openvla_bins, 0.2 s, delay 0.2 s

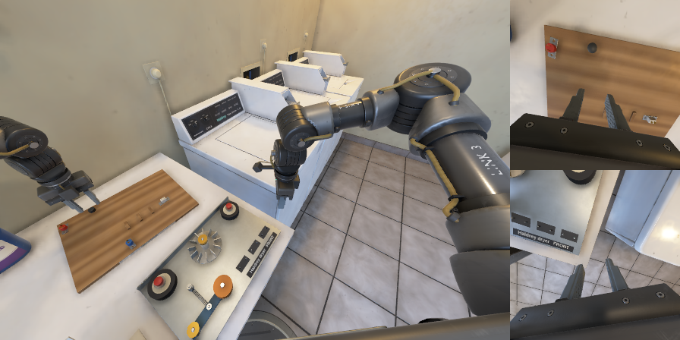R 89 103 591, 0 72 69, 4 -69 72, 39. L -589 123 599, 0 72 69, 70 -49 51, 38. Base. Camera 612, 0 -72 -69

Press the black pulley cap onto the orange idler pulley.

128 128 128 128 128 128 91 109 133 145 128 128 128 89 128 128 128
